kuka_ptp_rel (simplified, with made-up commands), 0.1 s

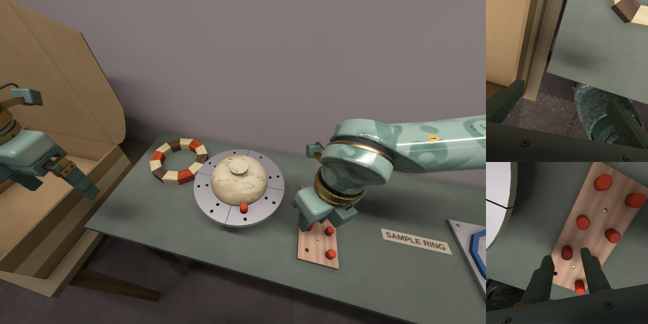R joints 120 34 -106 129 -114 91 -146, 427 -110 52, -1 0 -100, 53 -85 -1, 36. L joints 137 91 -100 137 150 -130 94, 379 370 149, 0 0 -100, 0 -100 0, 110. Torso joints 168. Base. Camera 248 12 431, 65 10 -76, 15 -99 0

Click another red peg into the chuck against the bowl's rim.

R: PTP_REL {A1 -0.68, A2 -0.20, A3 -0.51, A4 -0.12, A5 -0.78, A6 -0.52, A7 0.45}
